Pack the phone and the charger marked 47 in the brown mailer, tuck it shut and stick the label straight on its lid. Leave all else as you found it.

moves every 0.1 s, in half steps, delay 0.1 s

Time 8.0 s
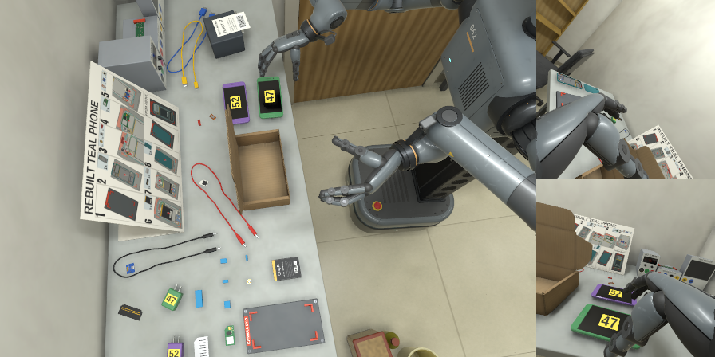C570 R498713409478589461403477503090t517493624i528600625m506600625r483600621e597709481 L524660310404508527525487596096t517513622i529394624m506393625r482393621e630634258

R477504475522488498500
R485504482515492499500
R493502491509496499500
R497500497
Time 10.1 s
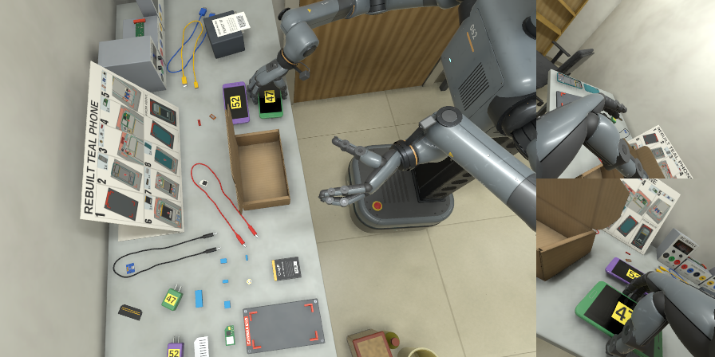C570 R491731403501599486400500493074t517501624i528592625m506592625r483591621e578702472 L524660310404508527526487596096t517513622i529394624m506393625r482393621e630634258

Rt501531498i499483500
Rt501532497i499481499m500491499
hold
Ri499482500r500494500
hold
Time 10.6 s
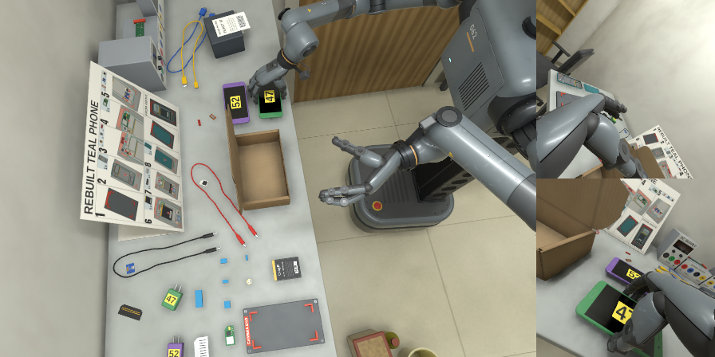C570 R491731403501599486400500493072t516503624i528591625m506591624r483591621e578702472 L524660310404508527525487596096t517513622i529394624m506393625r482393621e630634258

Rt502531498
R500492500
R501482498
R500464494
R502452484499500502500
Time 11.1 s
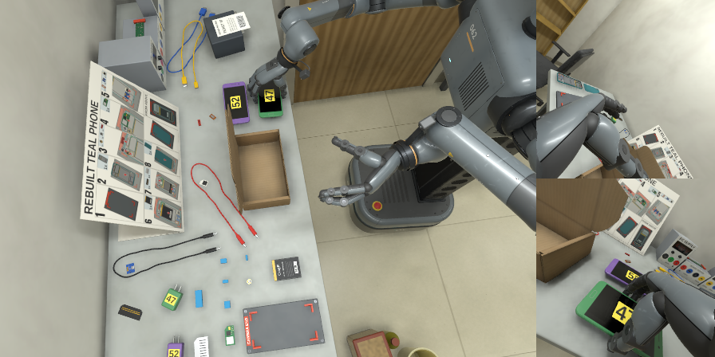C570 R491728402501599486400500493072t516502624i528591625m506591624r483591621e577700472 L524660310404508527525487596096t517513622i529394624m506393625r482393621e630634258

R504442465498500506500
R507440445497498508500e476492474
R506446426495496509500e472496462
R505452410494496511500e468494454
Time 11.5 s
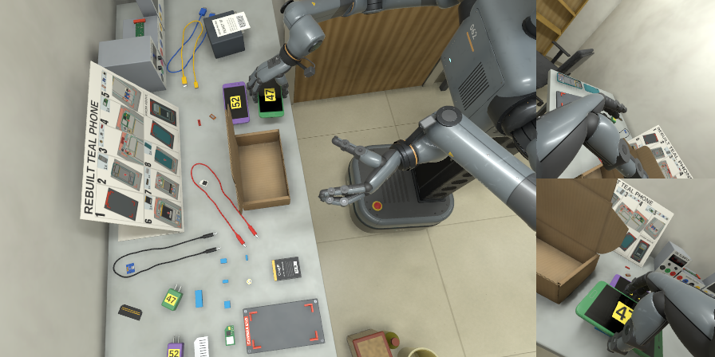C570 R492716391496599483401495491072t516502624i528591625m506591624r483591621e572698467 L524660310404508527525487596096t517513622i529394624m506393625r482393621e630634258

R504460403493498512500t503532498m500491500e468494448
R502468403493498512500e470496444
R498478401496496511500e467484445
R495486398496496511500e465468451
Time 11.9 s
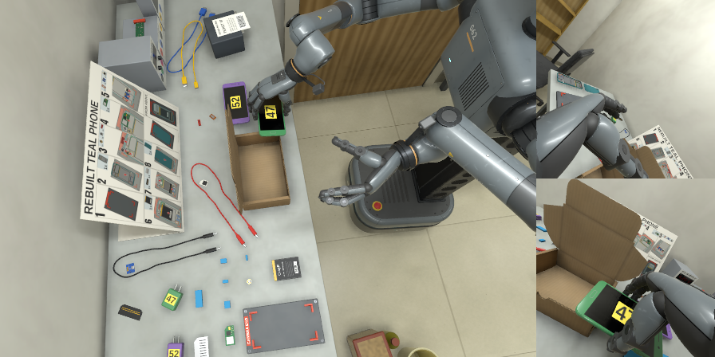C570 R492709369488597479402486490072t517502624i528591625m506591625r483591621e565696456 L524660310404508527525487596096t517513622i529394624m506393625r482393621e630635258

R493494397493496512500e464460453
R493502399494498511500e466456449
R489504404494498511500e468450448
R487506414495498509500e472446449
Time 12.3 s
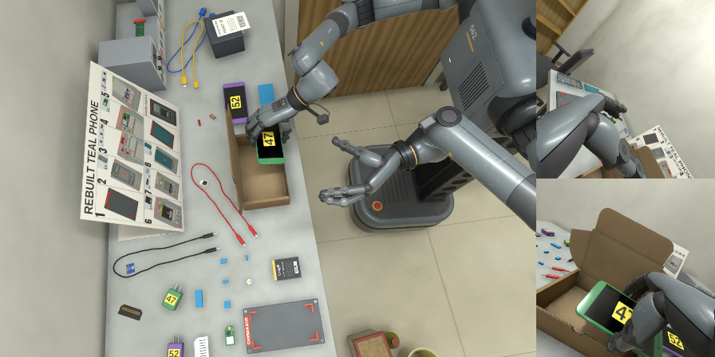C570 R490709347481595475403478488072t517502624i528591625m506591625r483591621e557686444 L524660310404508527525487596096t517513622i529394624m506393625r482393621e630634258

R489506436495498507500e479454460
R492504459e490476471
R495502483e497492486
R500500496499500502500
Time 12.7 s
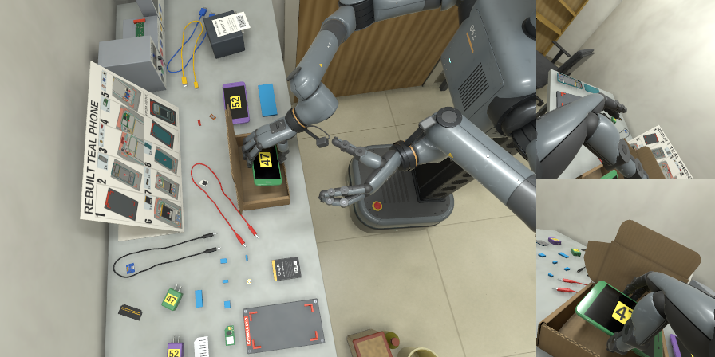C570 R488710337479594473404475488072t517502624i528591625m506591625r483591621e555680437 L524660310404508527525487596096t517513622i529394624m506393625r482393621e630635258

hold
hold
R499506502501500496500
R497518501505500493500
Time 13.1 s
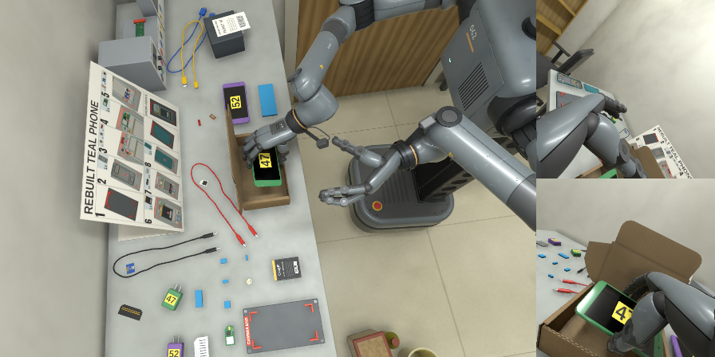C570 R488711337479594474404475488072t517502624i528591625m506591625r483591621e555680437 L524660310404508527526487596096t517513622i529394624m506393625r482393621e630635258

R494532498508500490500
R492544497511502487500
R491552497513502483500
R492554497511502483500
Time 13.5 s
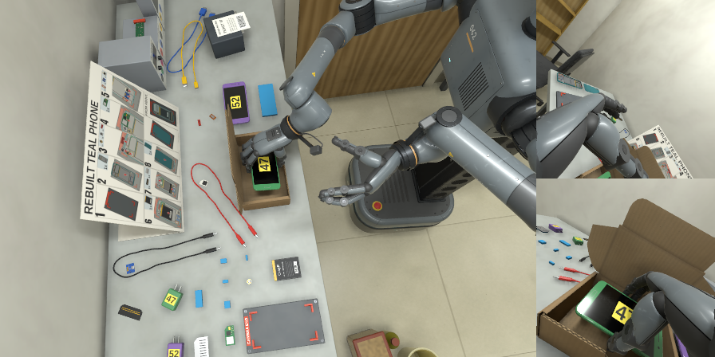C570 R487720336488597481402486487072t517502624i528591625m506591625r483591621e555680431 L524660310404508527525487596096t517513622i529394624m506393625r482393621e630635258

R494548498507502486500
R498540499504500489500
R499528502502500494500e500496489
R499518502t502524499i499487500m500494499r500495500e498492495
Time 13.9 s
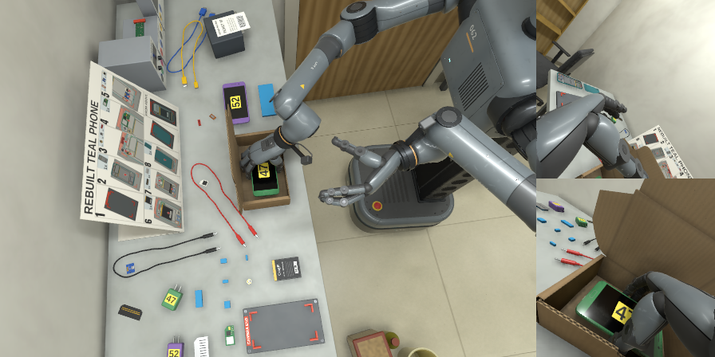C570 R486730336497599485401495487072t517502624i528591625m506591625r483591621e555680426 L524660310404508527525487596096t517513622i529394624m506393625r482393621e630635258

R500506500500500500500t500508500i500496500m500498500r500498500
R502502501t500499500i500501500m500501500r500501500
Rt500499500i500501500m500501500r500502500
Rt500499500i500502500m500502500r500502500
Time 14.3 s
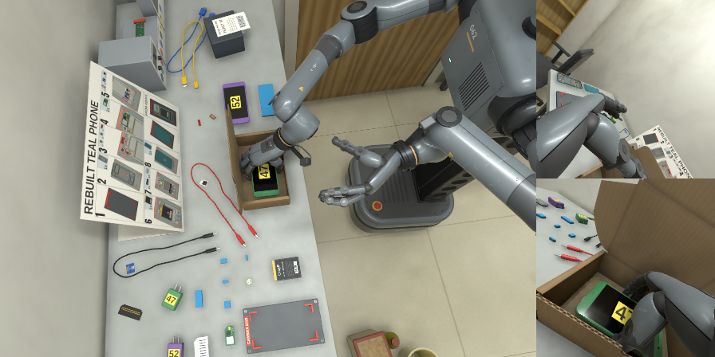C570 R486731336497599485401495487076t517500624i528592625m506592625r483592621e555680426 L524660310404508527526487596096t517513622i529394624m506393625r482393621e630634258

Rt500499500i500502500m500502500r500503500
Rm500502500r500502500
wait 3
R500490500499500502500
R500478500498500506500
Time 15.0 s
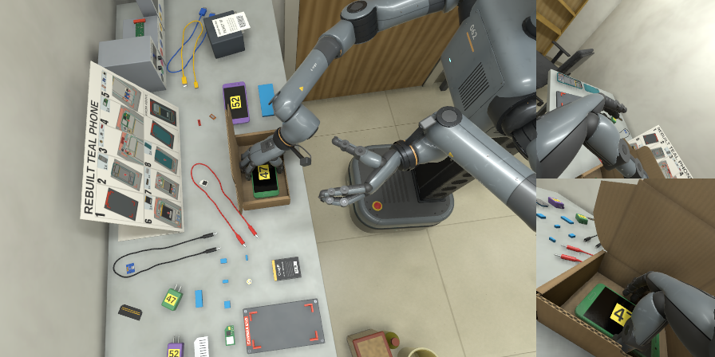C570 R486731336497599485401495487079t517499624i528594625m506594625r483594621e555680426 L524660310404508527526487596096t517513622i529394624m506393625r482393621e630635258

R499460502496500511500i500501500m500502500r500502500
R500444504493500514500r500503500
R507432509487498517500t500499500i500502500r500502500
R515428518484496520500
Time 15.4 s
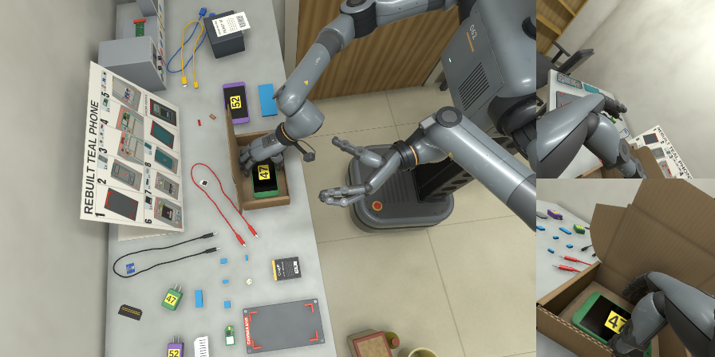C570 R486721337488597481402485488080t517499624i528595625m506596625r483596621e554677433 L524660310404508527526487596096t517513622i529394624m506393625r482393621e630635258

R521436535483496517500t500499500e505504574
R522448557481496512500t500499500
R515464580481496506500
R505476596481496499500
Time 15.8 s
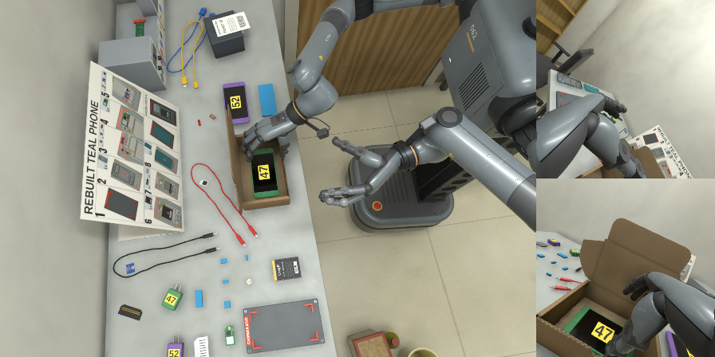C570 R490707346477592467405472488083t517497624i528596625m506596625r483596621e556678452 L524660310404508527526487596096t517513622i529394624m506393625r482393621e630635258

R500484603482494496500
R497486606483494494500t500502500i500498500m500497500r500497500
R497486607483496494500t500508500i499492500m500492500r501491500
R497486607481496493500t500511500i499489500m500488500r501488500e557498583
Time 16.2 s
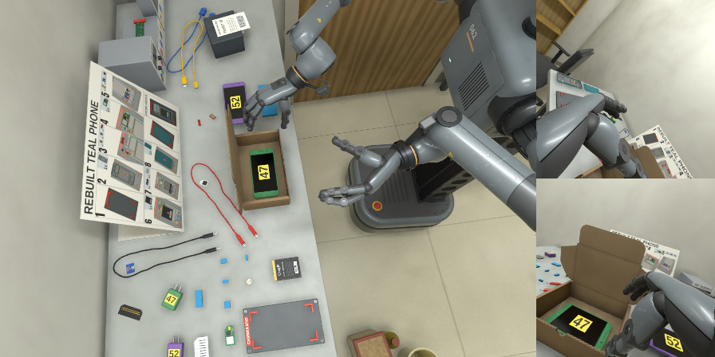C570 R490703368481587455404473488080t517498624i528595625m506594625r483595621e566678474 L524660310404508527526487596096t517513622i529394624m506393625r482393621e630635258

R499488602483494494500t500511500i499489500m500488500r501488500e558500573
R498490593485494494500t500510500i499490500m500495500r500495500
R497492571489496496500t500503500i500496500m500495500r500495500
R496494545492498497500t500503500i500497500
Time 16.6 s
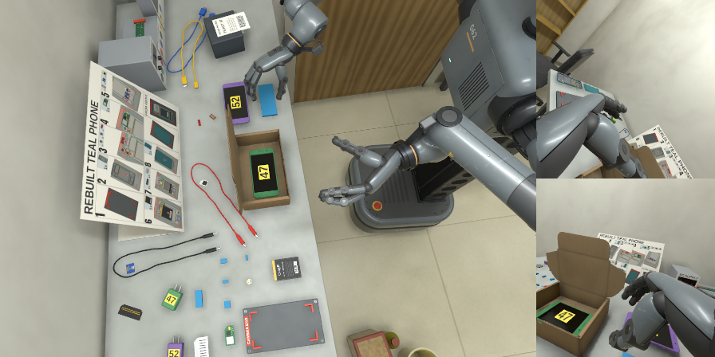C570 R489700389486582444404475488054t517511624i527581625m506583625r484582621e577677487 L524660310404508527526487596096t517513622i529394624m506393625r482393621e630635258

R499498519496500499500t500503500i500498500m500497500
Rt500506499i500495499
R500500500t500501500i500499500
hold
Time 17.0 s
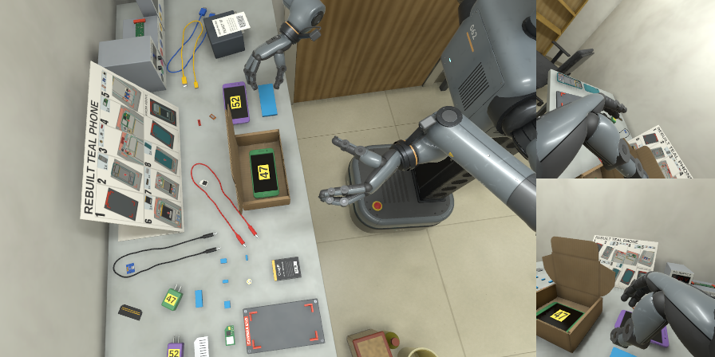C570 R489700393487581442404476488046t517516623i526577624m506580625r484580621e579677489 L524660310404508527526487596096t517513622i529394624m506393625r482393621e630635258

Rt500499500
L500500500
L501504496501500496500
L501510492505498493500
L502514488506498489500
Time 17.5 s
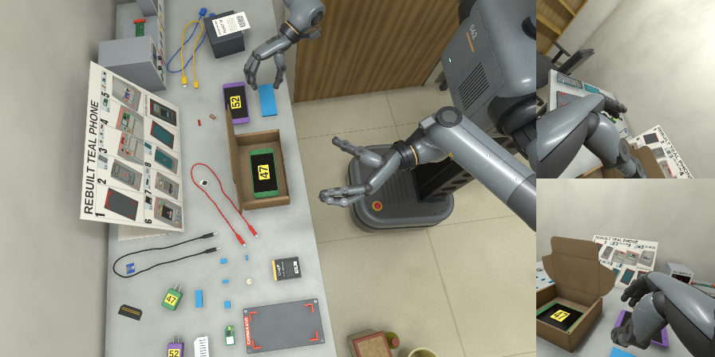C570 R489700393487581442404476488048t517515623i526579625m506579625r484580621e579677489 L525661310404509527525486596096t517513622i529394624m506393625r482393621e631635257

L503520486509498486500
L504524484513498483500
L506528485516500480500
L507530488521500478500
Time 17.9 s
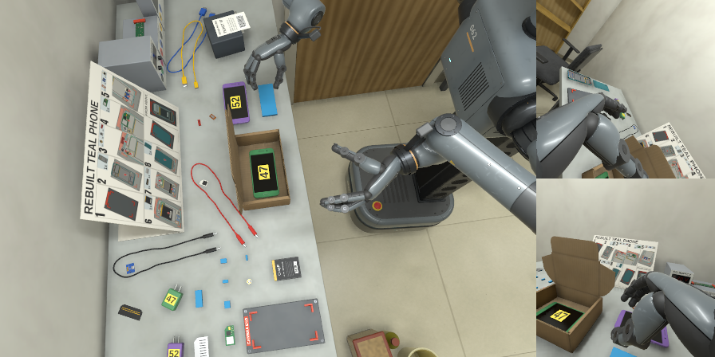C570 R489700393487581442404476488048t517515623i526579625m506579625r484580621e579677489 L525666307405517526522475594096t517513622i529394624m506393625r482393621e634637256

L509530493525502477500e522526491
L511528500530504477500e523534489
L511524506536506477500e525534490
L510520514542510479500e524538492
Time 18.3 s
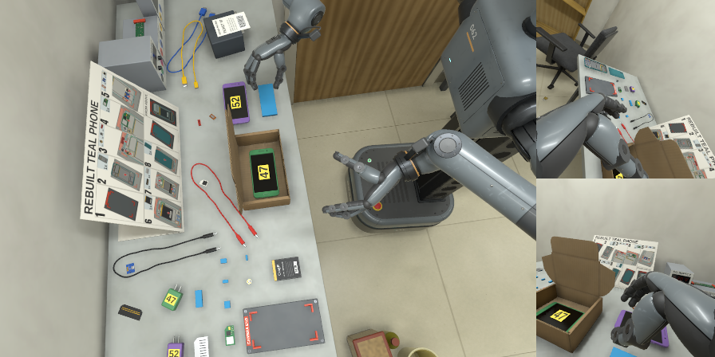C570 R489700393487581442404476488048t517515623i526579625m506579625r484580621e579677489 L527672306409526533518452586096t517513622i529394623m506393625r482393621e639643254

L509508522547512483500e524542492
L508494531552514485500e522548491
L506478536559518490500e517560494
L501460539565520496500e515564495
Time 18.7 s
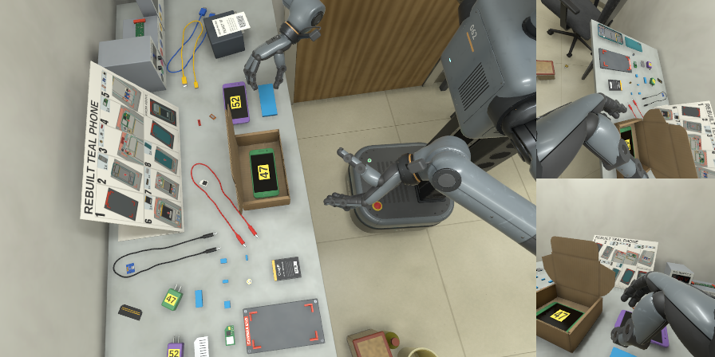C570 R489700393487581442404476488048t517515623i526579625m506579625r484580621e579677489 L529672312416521550517422561096t517513622i529394623m506393625r482393621e644654253

L497440537570520502500e508564496
L493422530574520508500e504566500
L492406516579518512500e497574503
L488396498582516515500e485580507
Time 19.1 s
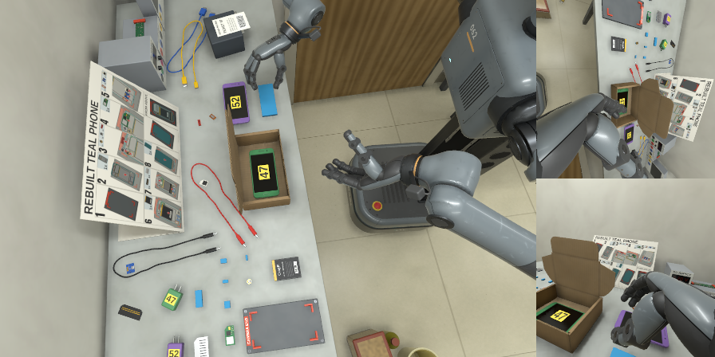C570 R489700393487581442404476488048t517515623i526579625m506579625r484580621e579676489 L529657319424486564526404509096t517513622i529394623m506393625r482393621e644668253

L480390478583512518500e478580509
L475392457585508519500e472576513
L470404436586506517500e468578518
L461422420586502515500e459578523
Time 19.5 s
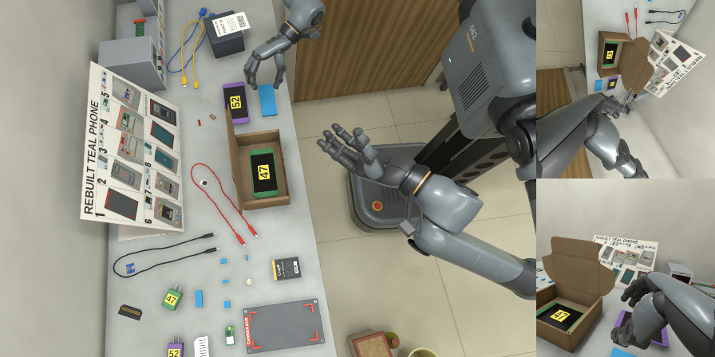C570 R489700393487581442404476488048t517515623i526579625m506579625r484580621e579677489 L524632312434441546536421450096t517513622i529394623m506393625r482393621e638684255

L448446410586500509500e449574528
L435472410583500501500e441568532
L423500414579500493500e438560535
L400528412579496482500e433550537
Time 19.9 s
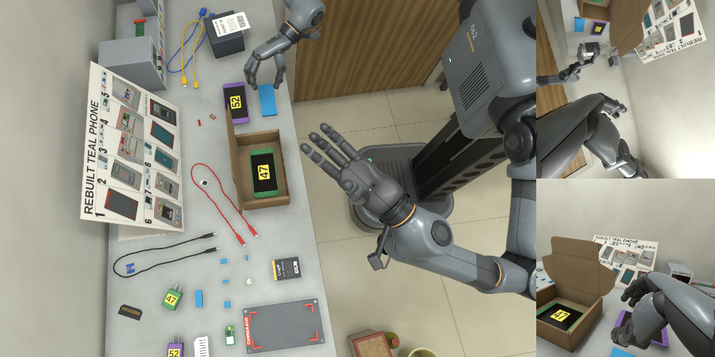C570 R489700393487581442404476488048t517515623i526579625m506579625r484580621e579677489 L512622291437422501538467414096t517513622i529394623m506393625r482393621e626697261

L370558390583488467500e425532534
L351590362585478448500
L355618355584474439500
L377634371579476436500e428488520
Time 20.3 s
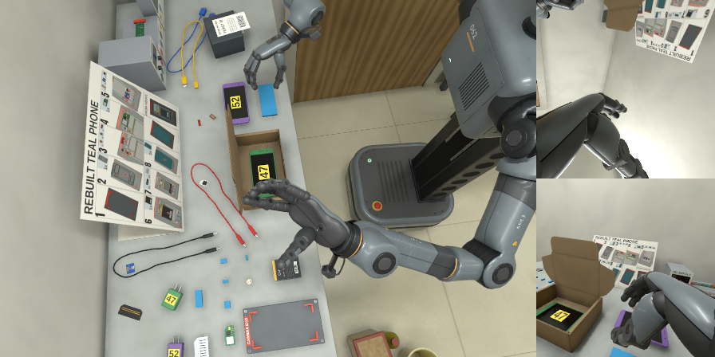C570 R489700393487581442404476488048t517515623i526579625m506579625r484580621e579677489 L484639263422457454546512412096t517513622i529394623m506393625r482393621e609701267

L401640399575478436500e434480518
L425640432570482438500e438476518
L447630453564484443500e442474517
L466620470559486445500
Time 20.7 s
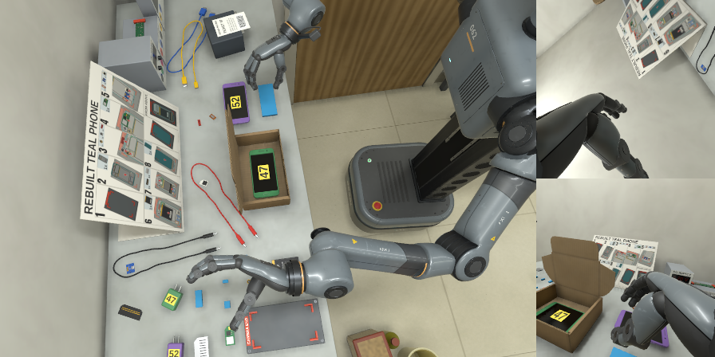C570 R489700393487581442404476488048t517515623i526579625m506579625r484580621e579677489 L464672244426524437568530432096t517513622i529394623m506393625r482393621e596696271

L480606484555488448500
L492590497549490454500
L500574511542492460500
L505560517537494463500
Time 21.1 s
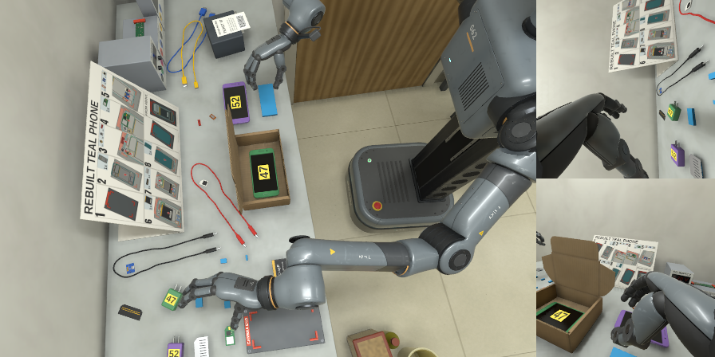C570 R489700393487581442404476488048t517515623i526579625m506579625r484580621e579677489 L461696243448570451582526450096t517513622i529394623m506393625r482393621e587690274

L508548518531494467500
L510536519527496474500
L510528519520498480500e484482503
L508518514516498485500
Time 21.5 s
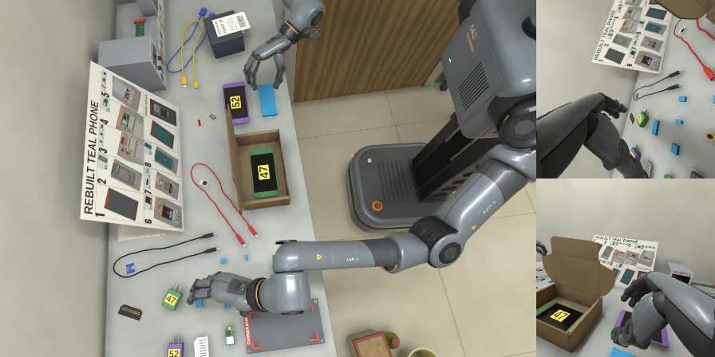C570 R489700393487581442404476488048t517515623i526579625m506579625r484580621e579677489 L463707248467589468589517457096t517513622i529394623m506393625r482393621e582686277

L505510508512498490500
L504506506507500494500
hold
hold
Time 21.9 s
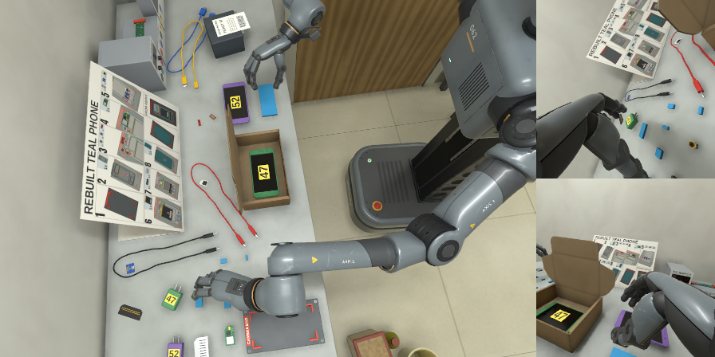C570 R489700393487581442404476488048t517515623i526579625m506579625r484580621e579677489 L465709250474593474590514459096t517513622i529394623m506393625r482393621e581685277

L500498500
hold
B501500500
B509500500
B523500500
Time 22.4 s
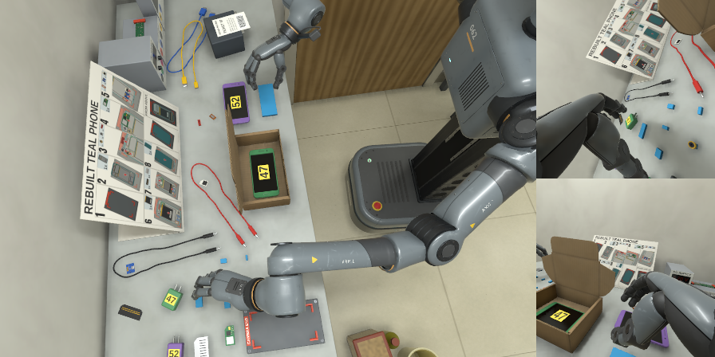C570 R489699393487581442404476488048t517515623i526579625m506579625r484580621e577677489 L464708250474593474590514459096t517513622i529394623m506393625r482393621e579685277

B537500500
B547500500
B553500500
B553500500
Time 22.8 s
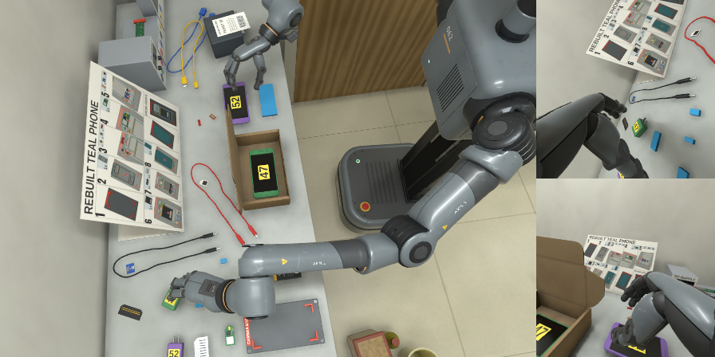C570 R468700392487581442404476488048t517515623i526579625m506579625r484580621e558677488 L444709249474593474590514459096t517513622i529394623m506393625r482393621e560685276

B548500500
B539500500
B527500500
B512500500
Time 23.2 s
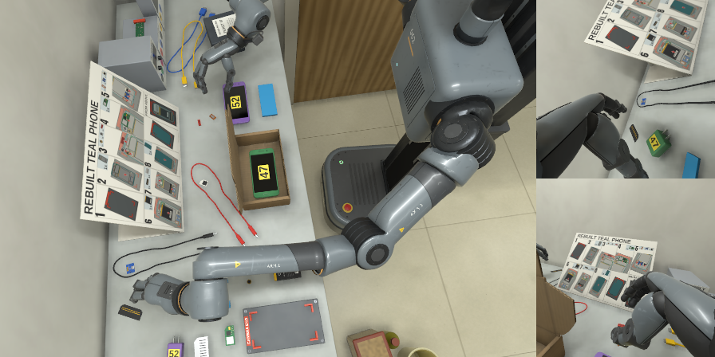C570 R450700391487581442404476488048t517515623i526579625m506579625r484580621e541677487 L426710248474593474590514459096t517513622i529394623m506393625r482393621e543684276

R506494500499500502500
hold
R506496500
hold
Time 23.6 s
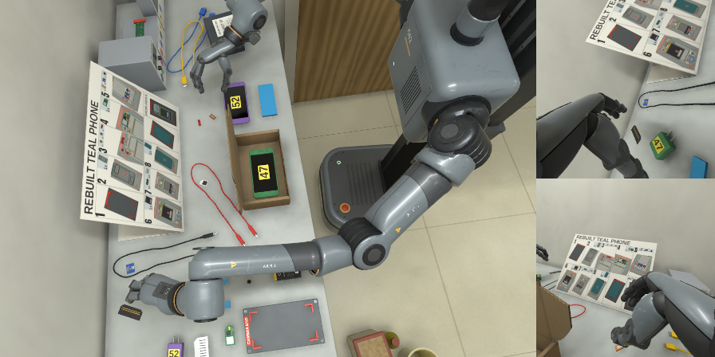C570 R452699391487580442404475488048t517515623i526579625m506579625r484580621e541677487 L427708248474593474590514459096t517513622i529394623m506393625r482393621e542684275

hold
hold
hold
L504510500
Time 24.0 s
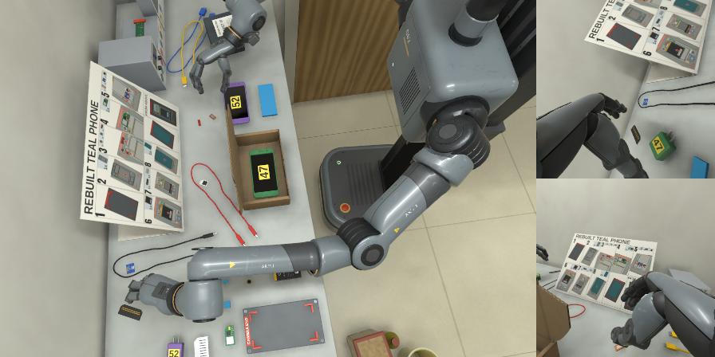C570 R451700391487580442404475488048t517515623i526579625m506579625r484580621e541677487 L426709248474593474590514459096t517513622i529394623m506393625r482393621e542685276

L504526500
L503548497
L502560494t500498501i500502501m500503500r500503500
L498560495t500492502i499508501m500508500r501508500
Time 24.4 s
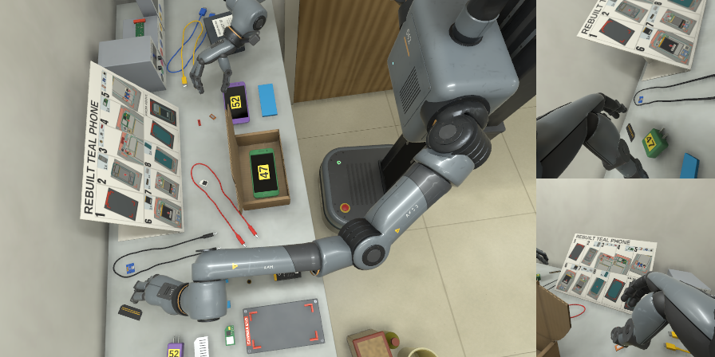C570 R451700391487580442404476488048t517515623i526579625m506579625r484580621e541677487 L427718248474593474590514459096t517512622i529394624m506394625r482394621e544688276

L492550497t500489501i499511501m500512500r501512500
L492532499t500490501i499512500m500512500r501512500
L496516500t500488500i499511500m500512500r501512500
Lt500488500i499511500m500512500r501511500
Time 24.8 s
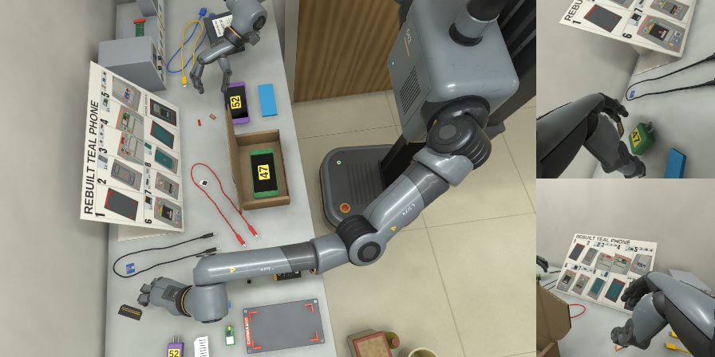C570 R451700391487580442404476488048t517515623i526579625m506579625r484580621e541677487 L426726247474593474590514459073t517499624i528410625m506409625r483409621e542689278

L500500500i500505500m500505500r500505500
Lt500496500i500504500m500504500r500504500
Lt500498500
Lt500489500i499507500m500504500
Lt500498500i500501500m500501500
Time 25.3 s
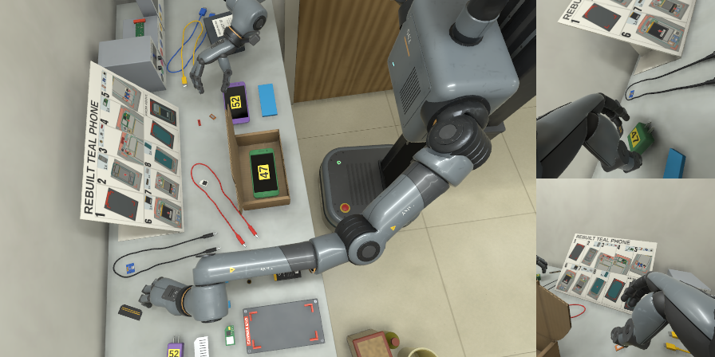C570 R451700391487580442404475488048t517515623i526579625m506579625r484580621e541677487 L426726247474593474590514459057t517490624i527417625m506416625r484416621e542689278

Lt500502500
hold
L500500500
L500502500t500501500
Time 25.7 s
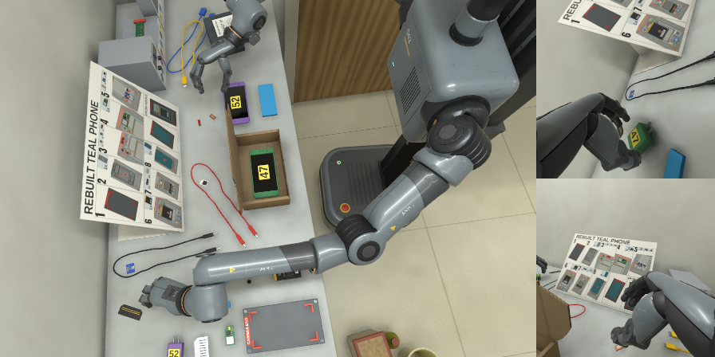C570 R451700391487580442404475488048t517515623i526579625m506579625r484580621e541677487 L426726247474593474590514459056t517489624i527418625m506417625r484416621e542689278

L500510500
L498518499t500498500i500503500m500503500r500503500
L498520499t500492500i499508500m500508500r501508500
L498516499t500489500i499512500m500512500r501512500
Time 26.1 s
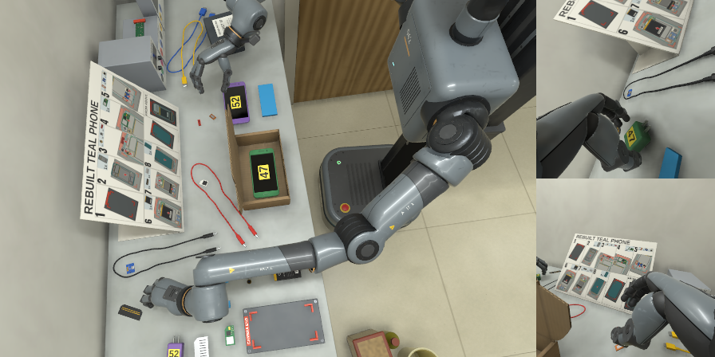C570 R451700391487580442404475488048t517515623i526579625m506579625r484580621e541677487 L425729247474593474590514459050t517487624i526421625m506420625r484420621e541689279

L500512500t500489500i500505500m500505500r501507500
Lt500497500i500505500m500505500r500505500
Lt500501500i500502500m500501500r500504500
Lt501491498i499509499m500504499r501506500
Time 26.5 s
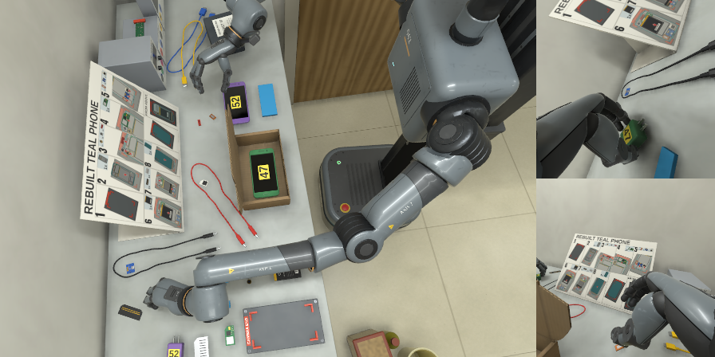C570 R451700391487580442404475488048t517515623i526579625m506579625r484580621e541677487 L425731247474593474590514459036t517481624i526428625m506428625r485429621e541690280

Lt502477494i499513497m500506498
Lt503472492i499515496m500508498
Lt502477494i499513496m500506498
Lt503479495i499514496m500508498r500503500
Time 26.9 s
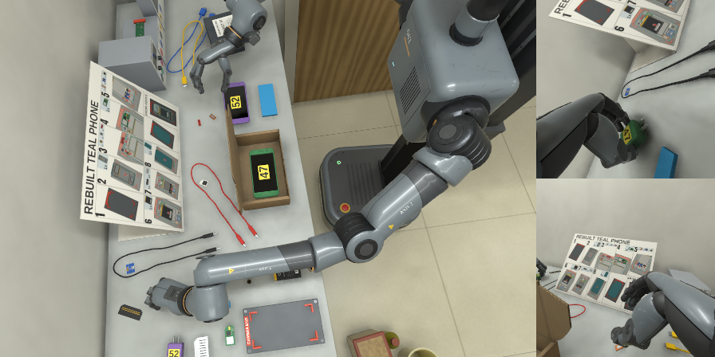C570 R451700391487580442404475488048t517515623i526579625m506579625r484580621e541677487 L425731247474593474590514459032t516477623i526429625m506429624r486433621e541690280

Lt503482496i499513497
Lt503485497i499511498m500506499
Lt503487497i499510498
Lt502489498i499509498m500505499
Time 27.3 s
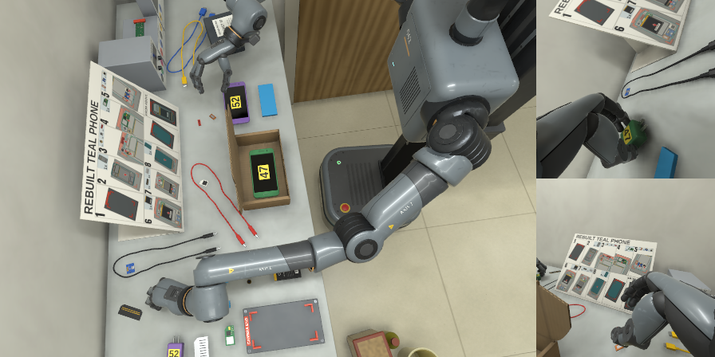C570 R451700391487580442404475488048t517515623i526579625m506579625r484580621e541677487 L425731247474593474590514459033t517478623i526429625m506429625r486436621e541690280

Lt501491498i499507498m500504499
L500492500t501492499i499507499
L502482501i499506499m500503500
L508468503500498500500t501491499
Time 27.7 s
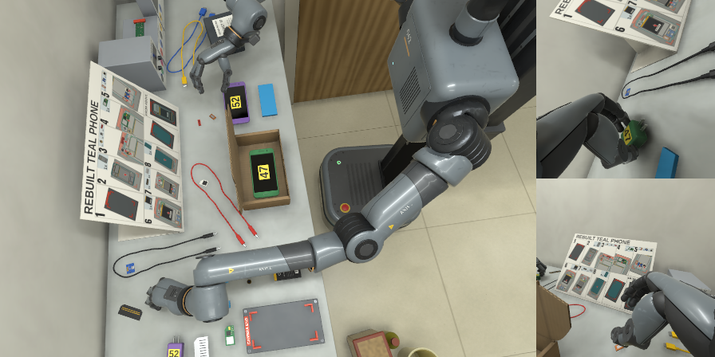C570 R451700391487580442404476488048t517515623i526579625m506579625r484580621e541677487 L425729248474593474590514459033t517479624i526429625m506430625r486436621e541689279

L515458506
L531448516500496500500t501493499m500502499
L550446527502496501500t501494499i500505499m500501499
L567444533501494503500t501495499i500504499
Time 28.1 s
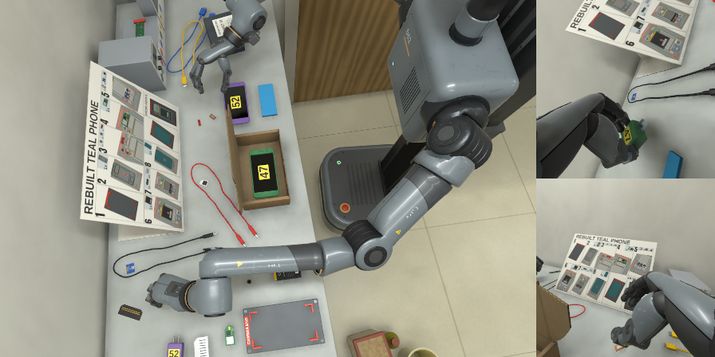C570 R451700391487580442404476488048t517515623i526579625m506579625r484580621e541677487 L432719251474593474591514461033t517480624i526429625m506430625r486436621e550693274

L576444537501492503500t501496499
L579446540502492501500t501493499
L576446541500492500500t501490499i500506499m500502500
L576446541500492500500t501486497i499508498m500503499
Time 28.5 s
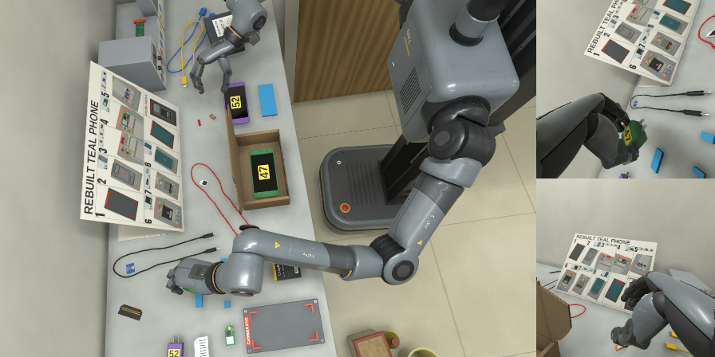C570 R451700391487580442404475488048t517515623i526579625m506579625r484580621e541677487 L448707259474592472593516467034t517480624i526429625m506430624r486436621e564698267

L577446539502492501500
L574448536502492501500t502489498m500503499
L567454533502492501500t502491499i499508499
L550464525
